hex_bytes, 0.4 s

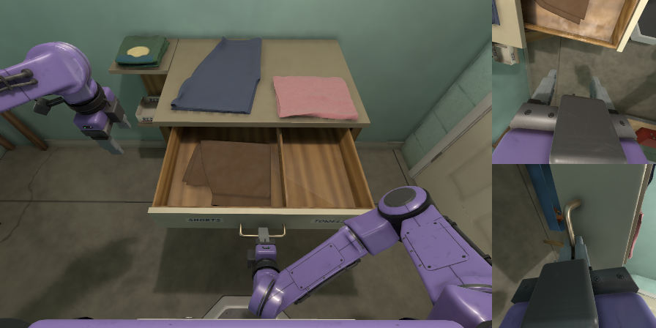R 51 693 232, 1 52 85, 0 -85 52, 10. L -311 443 390, 0 99 13, -1 13 -99, 66. Base. Head 0 55. Camera 1404, 0 82 57, 100 0 0

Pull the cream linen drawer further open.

8017D47B9800800800FFF8008008008008008004C7800800800800800
